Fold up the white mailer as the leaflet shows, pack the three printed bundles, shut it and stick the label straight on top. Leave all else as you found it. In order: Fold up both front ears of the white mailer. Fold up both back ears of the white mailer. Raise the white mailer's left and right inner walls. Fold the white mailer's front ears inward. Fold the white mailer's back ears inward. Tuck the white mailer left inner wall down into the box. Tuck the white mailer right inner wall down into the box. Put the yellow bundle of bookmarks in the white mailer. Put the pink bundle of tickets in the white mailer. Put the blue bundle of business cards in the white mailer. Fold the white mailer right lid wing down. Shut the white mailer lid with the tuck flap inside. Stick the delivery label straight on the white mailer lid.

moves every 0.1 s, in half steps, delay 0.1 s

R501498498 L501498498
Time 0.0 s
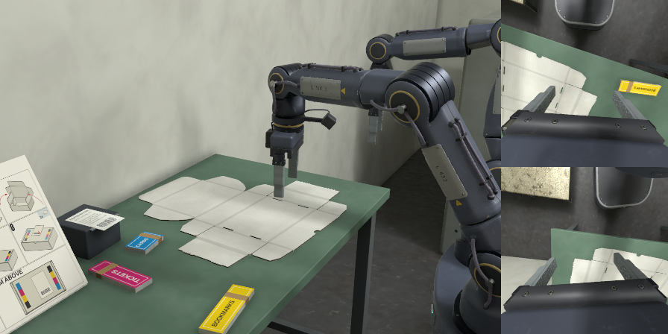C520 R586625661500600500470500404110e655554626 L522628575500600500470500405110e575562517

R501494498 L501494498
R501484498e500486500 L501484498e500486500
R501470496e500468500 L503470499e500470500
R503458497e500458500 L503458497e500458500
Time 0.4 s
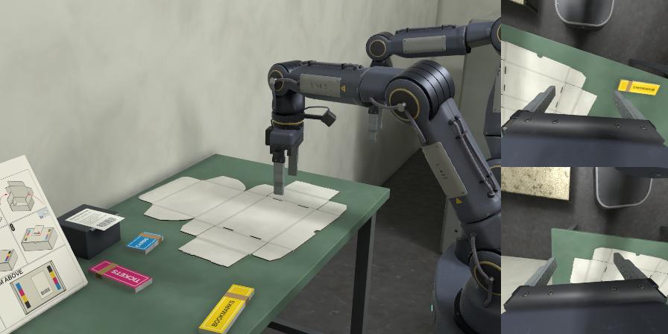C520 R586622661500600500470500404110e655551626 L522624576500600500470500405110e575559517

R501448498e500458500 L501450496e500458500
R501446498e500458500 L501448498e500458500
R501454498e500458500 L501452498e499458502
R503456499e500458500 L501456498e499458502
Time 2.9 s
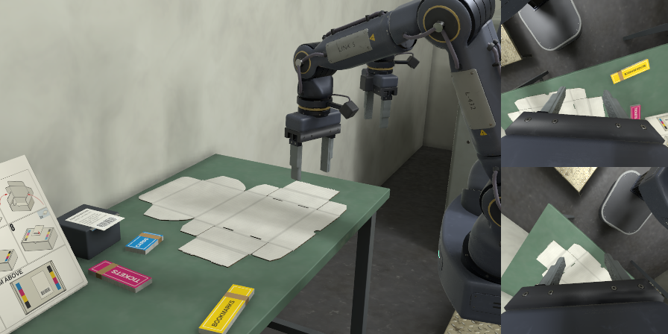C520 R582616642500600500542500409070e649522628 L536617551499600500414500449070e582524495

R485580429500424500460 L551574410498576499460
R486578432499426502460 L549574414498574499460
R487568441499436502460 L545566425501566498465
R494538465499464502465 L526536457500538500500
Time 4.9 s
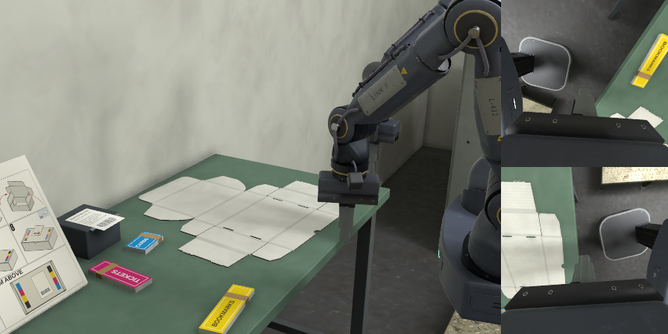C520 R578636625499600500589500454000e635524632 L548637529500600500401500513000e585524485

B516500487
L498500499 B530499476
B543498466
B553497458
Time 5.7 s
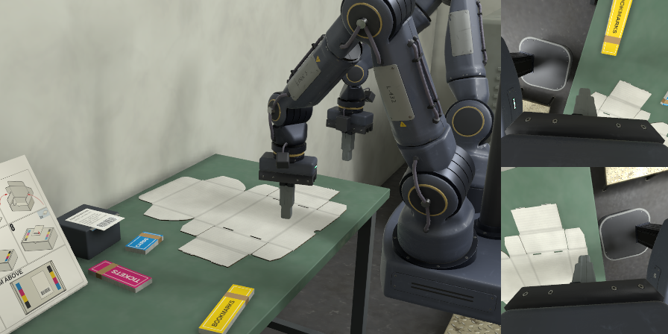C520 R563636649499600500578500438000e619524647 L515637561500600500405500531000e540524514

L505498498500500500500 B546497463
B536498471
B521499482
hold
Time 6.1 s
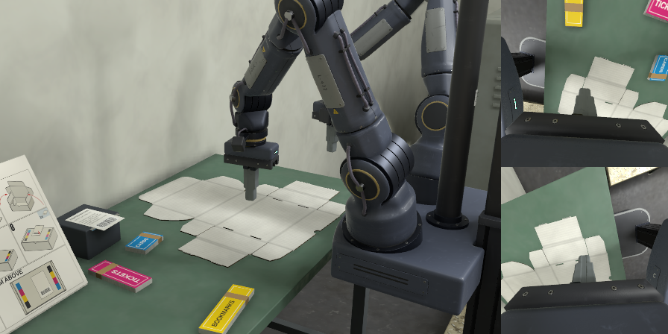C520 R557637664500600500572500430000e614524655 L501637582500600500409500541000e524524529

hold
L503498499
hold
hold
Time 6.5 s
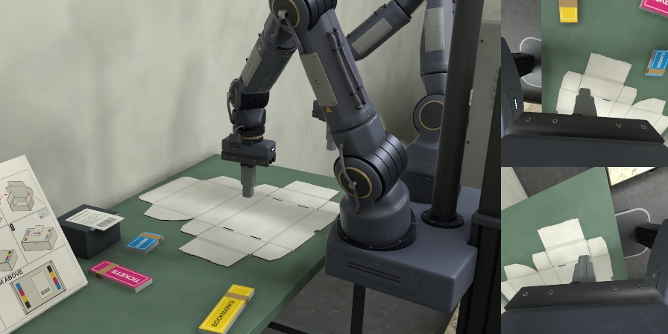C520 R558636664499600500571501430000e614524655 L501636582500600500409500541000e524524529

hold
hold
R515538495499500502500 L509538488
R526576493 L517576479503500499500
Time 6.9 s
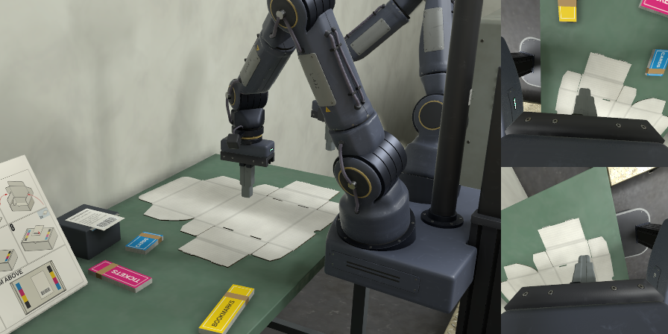C520 R557637665499600500571501430000e613524656 L501637582500600500409500541000e522525530

R533596494497500501500 L519594475505500498500
R533592494497500503500 L519592475
R535594493497500503500 L522592472504500500500
R531588493 L520588476
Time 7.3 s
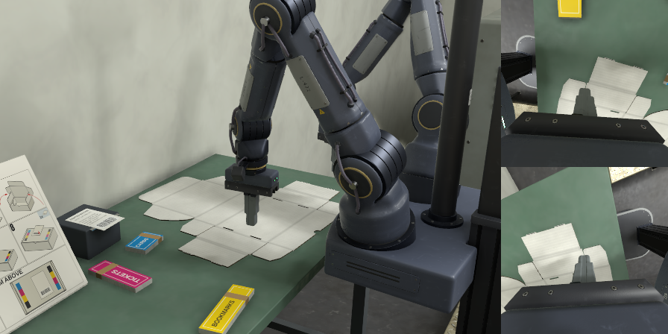C520 R564657664498600498571500430000e601531664 L505657577501600502409500541000e512531540

R519570495499500502500 L512568486503500499500
R508546497 L506546496
R503528497 L503528499
R501518498 L503518499
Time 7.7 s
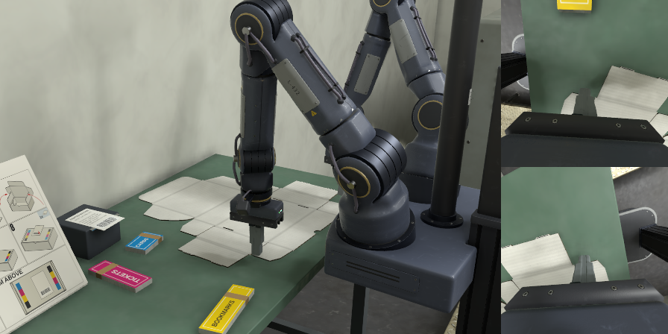C520 R567671663497600497571500430000e589537667 L507671575502600504409500541000e507537552

R500512500 L500512500
R500508500 L500510500
R501506498 L501506498
R501504498 L501504498
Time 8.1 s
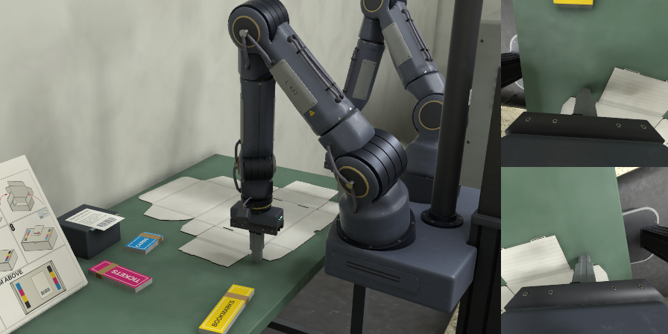C520 R567673663497600497571500430000e586538667 L507673575502600504409500541000e506538556

R503504499 L501504498
R501504498 L502504501
R501504498 L503504499
L503502499
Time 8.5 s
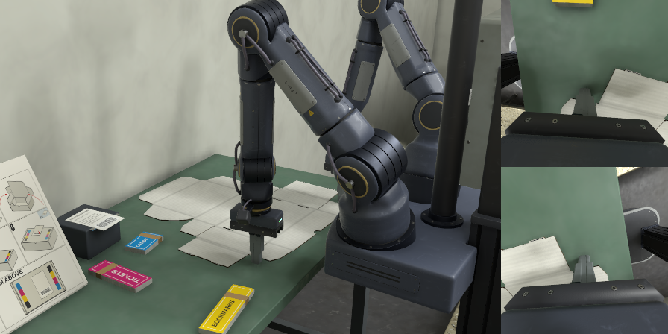C520 R567674663497600497571500430000e584539667 L507674575502600504409500541000e506539557

hold
hold
R495502491 L506502507
R491502486 L512502513
R488502480 L514502519
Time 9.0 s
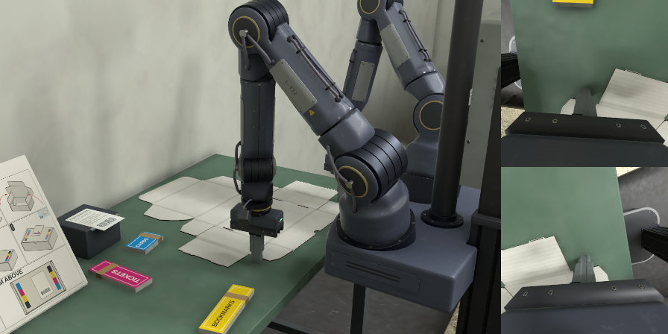C520 R567674662497600498571500430000e583539666 L507674575501600503409500541000e507539559

R490500481 L513500516
R493498484 L509498510
R493496486 L509496510
R493488486 L509488510
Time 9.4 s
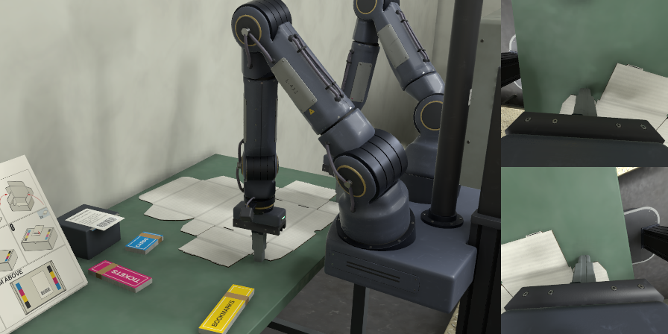C520 R566674661498600498571500430000e581538664 L508674577501600502409500541000e508538560

R493478486 L509478510
R491472486 L510474513
R491474486 L510474513
R496494494 L504494506
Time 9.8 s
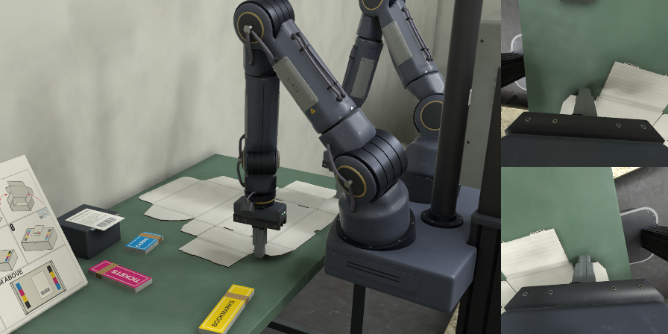C520 R566669660498600499571500430000e588535664 L509670577501600502409500541000e509535554

R505516504 L498516495
R509528514501500498500 L491528486499502502500
R513528516504500495500 L490526483494500504500
R501516498 L502516501495500502500
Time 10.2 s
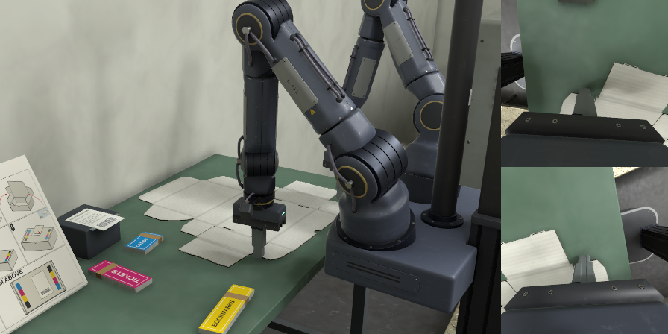C520 R567673662499600499571500430000e583538665 L507673575500600502409500542000e508538560

R487502478 L517504517
R487490478 L516490519
R493480486 L511480511
R491468486499496502500 L509468514503504499500
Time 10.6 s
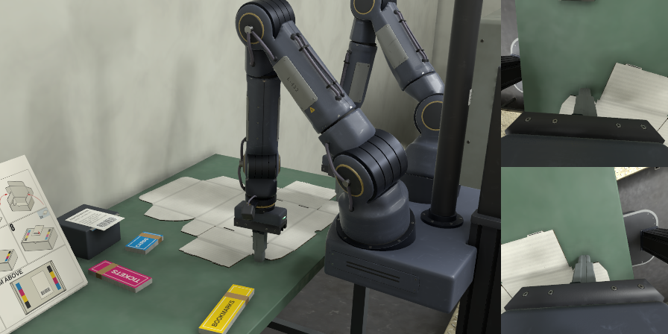C520 R566673661501600501571500430000e581537662 L508673577499600498409500541000e510537562

R488462482499492502500 L512460518504510500500
R484456476497488503500 L516456524505512498500
R479456472497486503500 L519456529503514497500
R474460464497484503500 L526460538503514497500
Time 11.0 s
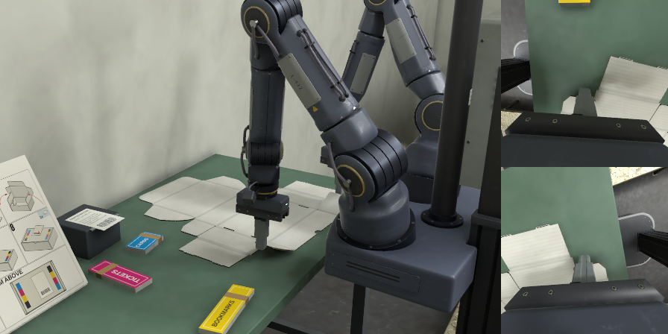C520 R564664658501600501575500434000e591531660 L510664579499600498411500547000e513532552

R467466454499484504500 L531466547504514500500
R465478452499488502500 L534478550503512499500
R463490447497490501500 L537490553503510499500
R460502443495494502500 L540504557505506498500
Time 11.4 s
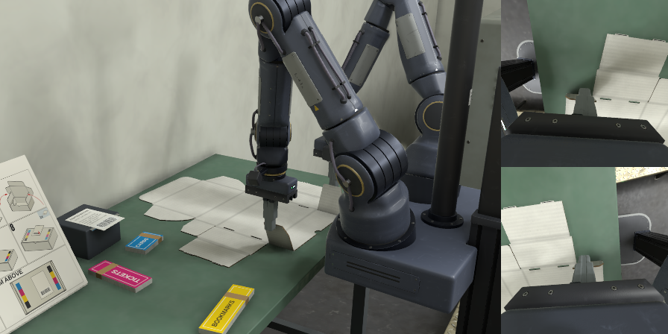C520 R557658649501600501582500442000e590529656 L516658589500600500416500555000e516530554

R461512441493498506500 L542514558509502495500
R465528447491500507500 L538526550509500493500
R469540453488500508500 L532538543512500492500
R479546466490500509500 L524546531511500494500
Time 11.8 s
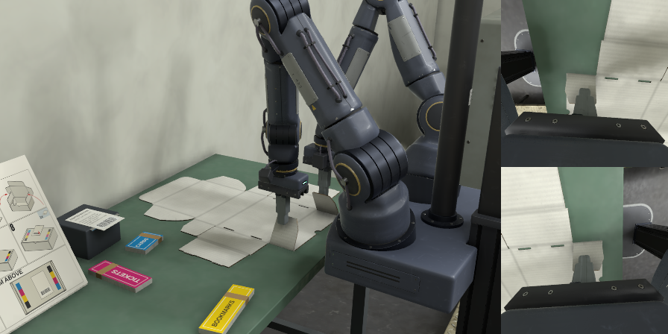C520 R549663638497600495583499444000e579533654 L524663601503600505417500556000e515535565

R486546475491500507500 L517546522509500495500
R493538484494500504500 L510538513506500496500
R498524495497500503500 L505526504505500498500
R502496501 L500498496
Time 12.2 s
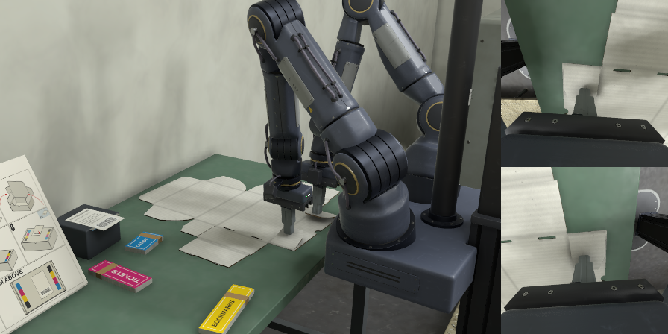C520 R546672633493599489583500444000e570539653 L527672605507599511417500556000e514540574

R506472507503500499500 L496472490497500501500
R514452519509500495500 L487452480491500505500
R524442531513500490500 L479442466486500509500
R537452547514500491500 L470452451486500509500
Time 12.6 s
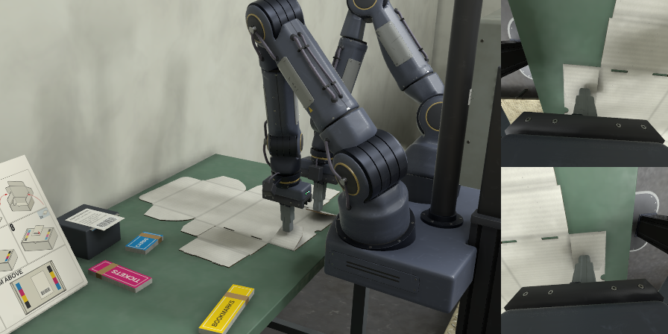C520 R548665636495600493583500444000e580533655 L525665602505600508417500556000e515534564

R545468561512500492500 L460466439488500508500
R548488564 L454488432
R537504569503502499500 L447504440
R480512587500506500500 L413512487500494500500
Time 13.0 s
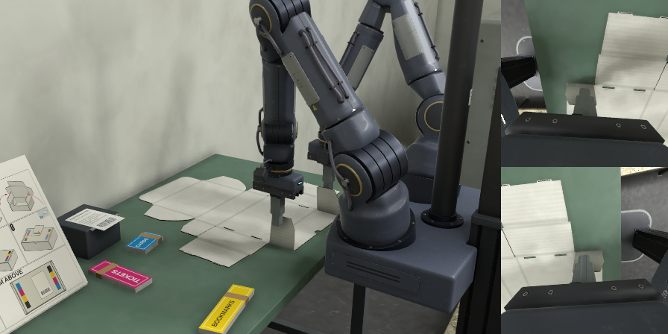C520 R557659649500600499583500444000e591530659 L516659589500600501417500556000e514531552

R426512604497510501500 L379514533503490499500
R416512598497512501500 L379512544503488499500
R432510583499512502500 L400510535503490499500
R445506566499510502500 L418506527502490501500
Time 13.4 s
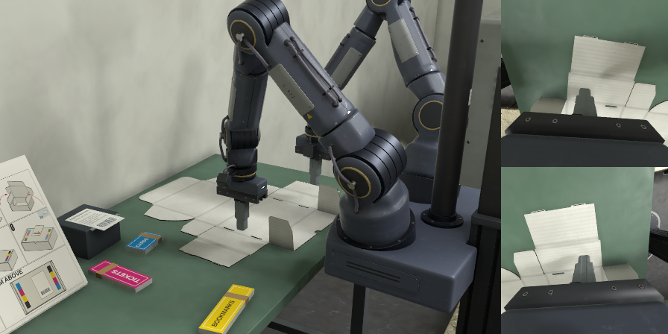C520 R544662669499600498578499438000e588539669 L492662594501600502414500550000e502540550

R445506566499508502500 L418506527502490501500
R444510566501508503500 L417510529502492501500
R444512566501508503500 L418512532502492501500
R444514566499508502500 L418514532502492501500
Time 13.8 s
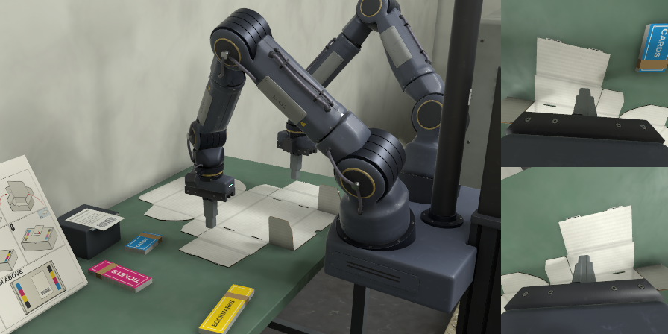C520 R532664683498600497574500433000e583547676 L475664600502600503411500545000e495548552

R448512559499506502500 L426512529502494501500
R469506535 L457506517
R488500513
L501498498
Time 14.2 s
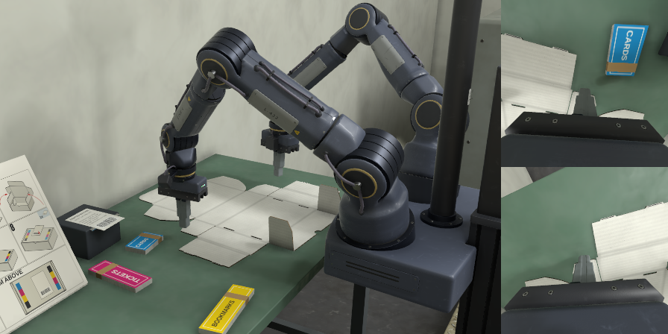C520 R523667694497600497572499430000e579554679 L462667605502600504409500542000e491554554

R501498498
R501502498 L502502501
R501516498 L504516500500498500500
R503530497 L507530499
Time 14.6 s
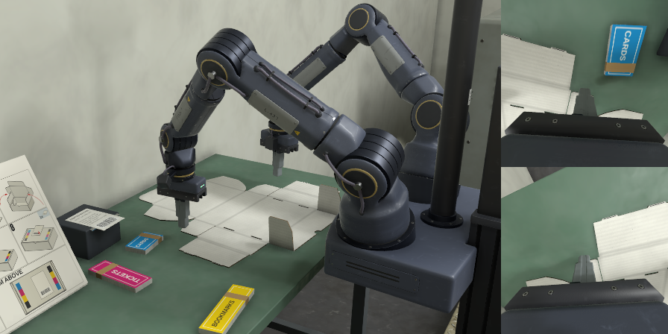C520 R523667694497600497572500430000e579554679 L462667605501600504409500542000e491555554

R503530497 L505532498
R501522498 L503522497
R501514498 L503512499
R503510499 L503510499
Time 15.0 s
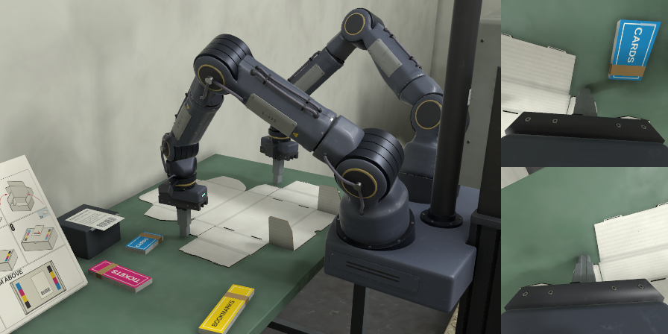C520 R523673693497600497572500430000e577557680 L463673605502600504409500541000e489557556

R503506499 L501508498
R501504498 L503504499
R497504492 L507504505
R491502486 L510504513
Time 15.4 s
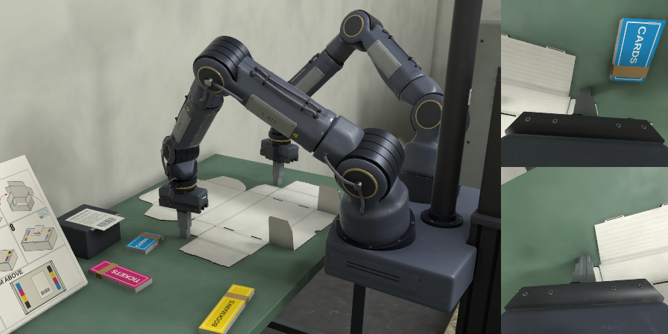C520 R523674693497600497572500430000e576558680 L463674605501600504409500541000e489558556

R487502480 L514502519
R488500480 L516502519
R493498486 L512500513
R496496490 L511496511
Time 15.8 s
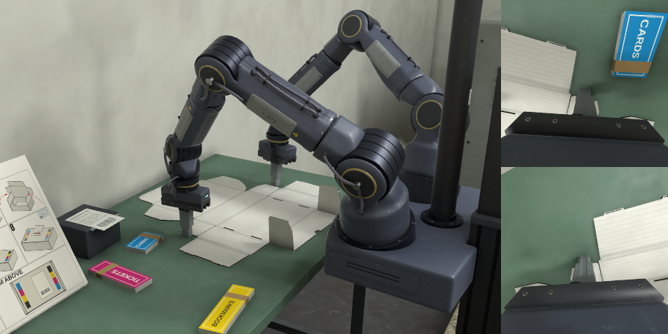C520 R521674691498600498572500430000e574558679 L464674607501600503409500541000e490558558

R494488487 L511488511
R494478487 L511478511
R491470484 L512470513
R491472484 L512472513
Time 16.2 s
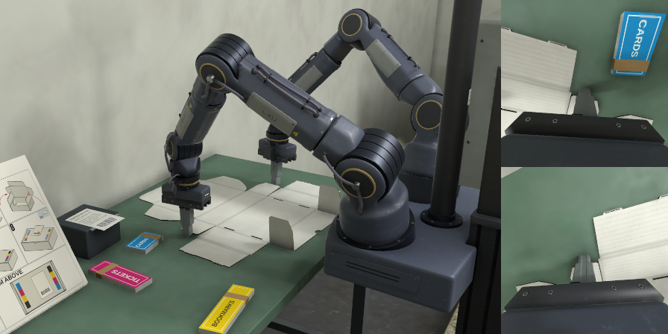C520 R521671691498600498572500430000e576555678 L464671607501600502409500541000e491556558

R497492492 L504492506
R505514504 L498514495
R512526513501500498500 L491526486498500499500
R513526516504500495500 L490526481495500502500
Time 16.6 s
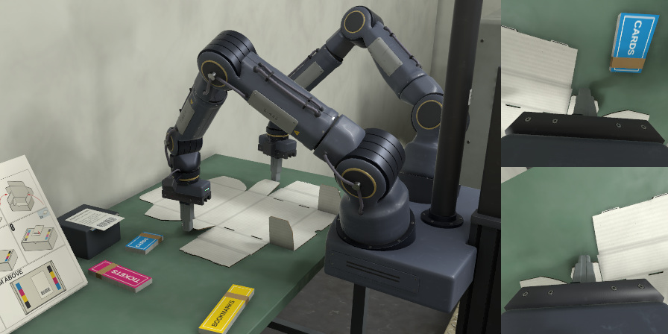C520 R522671692498600498572500430000e576556679 L464671607501600503409500541000e490557557

R501516498504500495500 L503516499495500502500
R487502478 L516502519
R486490475 L515490521
R494480487 L510480513
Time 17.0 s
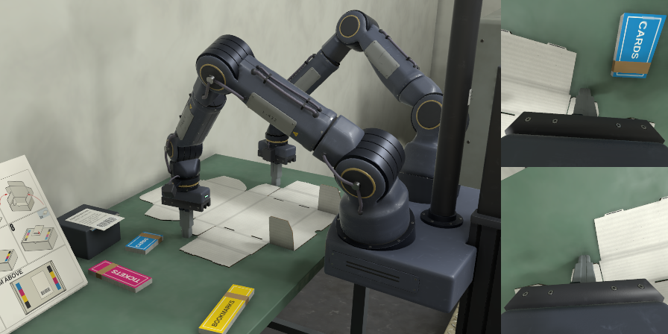C520 R522674691501600500572500430000e573557677 L464674607500600499409500541000e491558560

R491466484499496502500 L511466515503504499500
R488460482499492504500 L512460518503510499500
R484456476497488503500 L517454522503512499500
R480454470497486503500 L520454530504514500500
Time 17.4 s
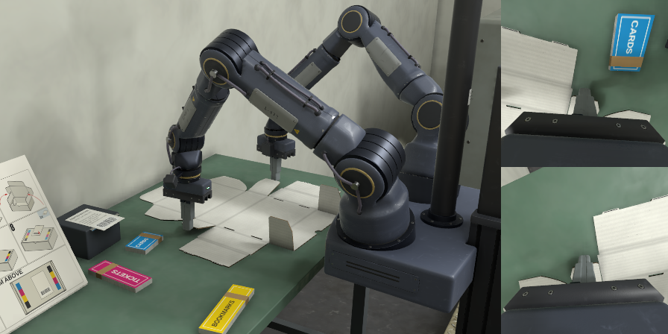C520 R521667690501600501574500433000e575553675 L465667608499600498410500545000e493553559

R473456461497486501500 L527456539505514498500
R468464455497486501500 L532464545503514499500
R466478450497488501500 L534476550501512498500
R462490444499490502500 L539490554501510498500
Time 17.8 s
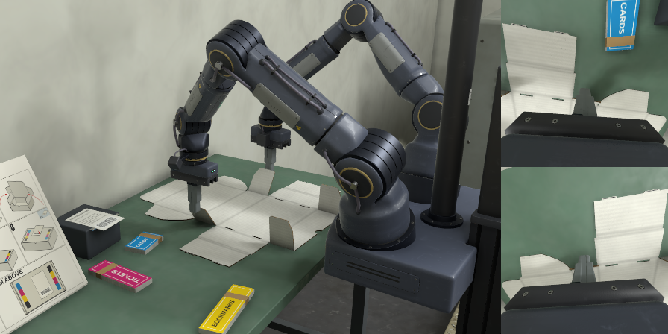C520 R515659683500600500581500441000e574550671 L470659616499600500415500553000e496551562

R462502439497494503500 L542504558505506498500
R461512441493498506500 L542512558508502497500
R465526447491500507500 L538526552509500493500
R471540454489500506500 L532540543512500492500
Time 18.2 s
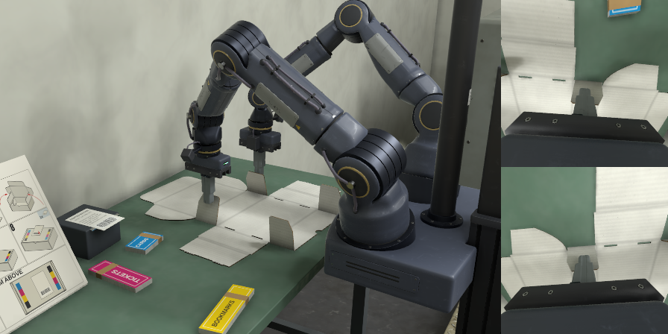C520 R507660670498600497583500444000e568552669 L478660629502600503417500556000e497554569

R478548463491500507500 L524546531511500494500
R486546477493500508500 L515544521509500495500
R494536487493500506500 L509536510506500496500
R498524495 L505526504505500498500
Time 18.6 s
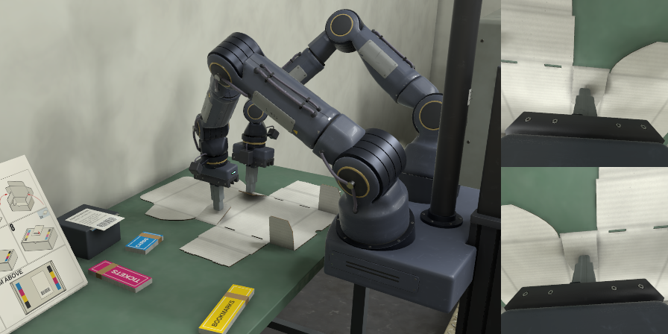C520 R502670664493599490583500444000e564559671 L483670635507599510417500556000e494561572

R502496501 L501498496502500501500
R506472507503500499500 L497472490497500501500
R514450519509500495500 L487450480491500505500
R524442531513500490500 L478440468487500510500
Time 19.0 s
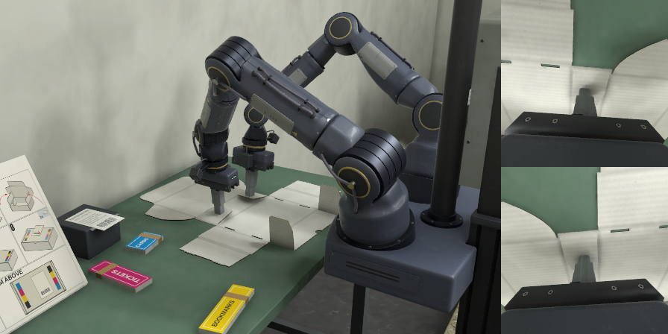C520 R503668665493599490583500444000e566556670 L482668634507599510417500556000e495558570

R537450547514500491500 L467450448486500509500
R545466561512500492500 L459466436488500508500
R549488567507500494500 L454488432493500506500
R549502565503506497500 L459504430497494503500
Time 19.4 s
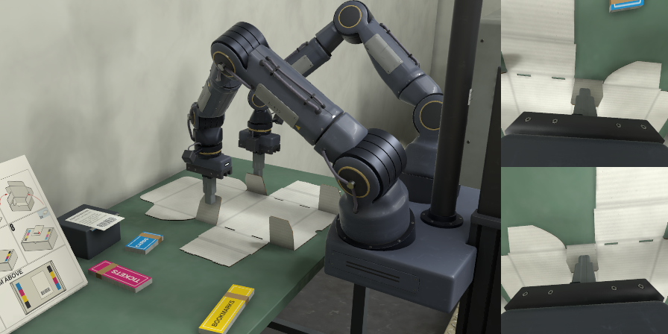C520 R512659678500600500583500444000e572550670 L473659621500600501417499556000e497551564

R566510550500534500500 L477510422498466499500
R582508533500566500500 L496508412500434500500
R587508520500582500500 L511508412501416498500
R574508510498584499500 L517508425501416498500
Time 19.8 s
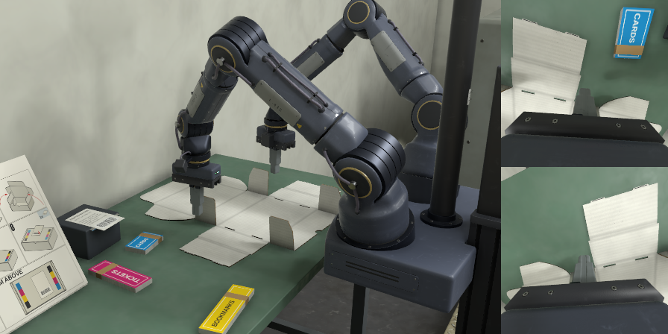C520 R525661686500600500560500420000e580546672 L471661606500600500404500527000e498546556

R566510507496586500500 L518510434501416496500
R563510504496586500500 L519510441501416496500
R559510498496582500500 L522510446500416496500
R556510494494582500500 L523510449502416494500
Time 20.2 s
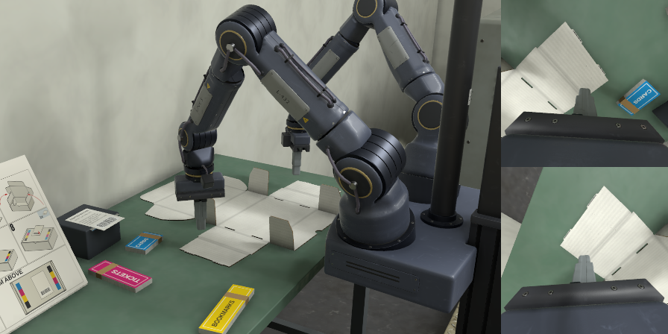C520 R539664687499600497501497400000e584542670 L475664592502600502406502465000e502541553

R555510496494584500500 L523510449502416494500
R551510497496578499500 L521510452502422494500
R531506497498548499500 L514504471501452498500
L506502490500482500500
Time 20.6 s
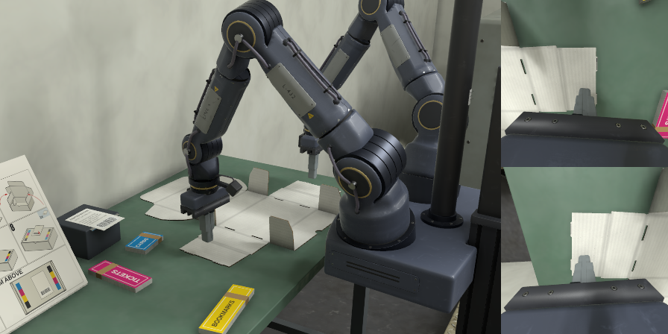C520 R550666687497600495446494416000e586539669 L479666582504600505442506419000e504539551

R503498499500502500500 L503500499
R501498498500500500500
R501498498
R501500498500500500540 L500498500500502500540
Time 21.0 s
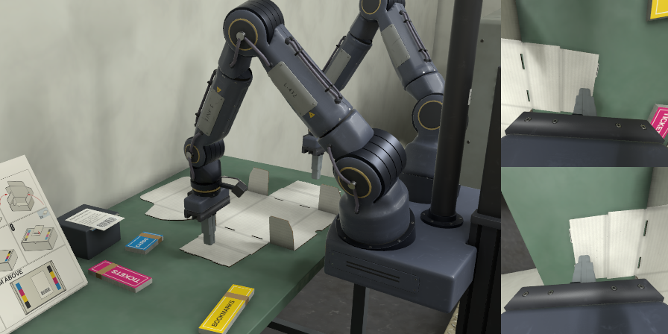C520 R551666686497600495444494418000e586539669 L479666582503600505444506417000e504539551

R502504501500500500540 L500502500500502500540
R504506501500500500540 L502508501500500500540
R503510499500500500540 L502510501500500500540
R501512498500500500540 L503512499500500500540
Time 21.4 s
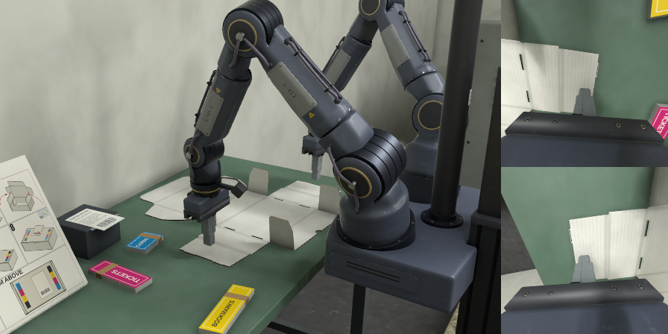C520 R551667687497600495444494418000e585540670 L479667582503600505444506417009e503540552

R501514498500500500540 L503514499500500500540
R501516498500500500540 L503516499500500500530
R501518496500500500540 L502518501
R501516498500500500540 L502518501
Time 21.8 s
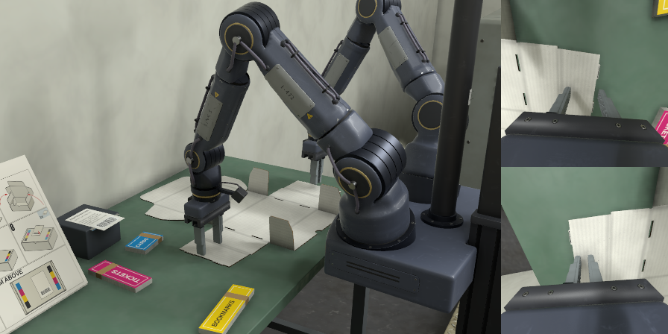C520 R551671686497600495444494418027e583543671 L480671582504600505444506418060e501542554

R503514499 L503514499
R503510499 L501510498
R501506498 L501506498
R499504497 L502504501
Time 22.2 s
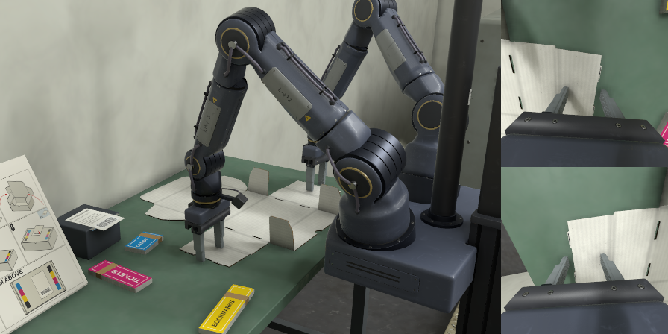C520 R551674686497600494444494418060e582544672 L480674582504600505444506418060e500544555

R495502491 L506502507
R491502486 L512502513
R488500482 L515502517
R490500483 L514500514
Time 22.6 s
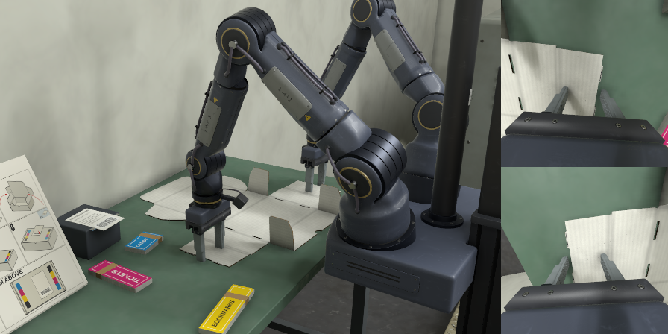C520 R550674685497600495443495418060e580544671 L481674584503600504444505418061e501544557

R496498490 L509498510
R497496490 L509496510
R496488490 L508488507
R496478488 L510478508
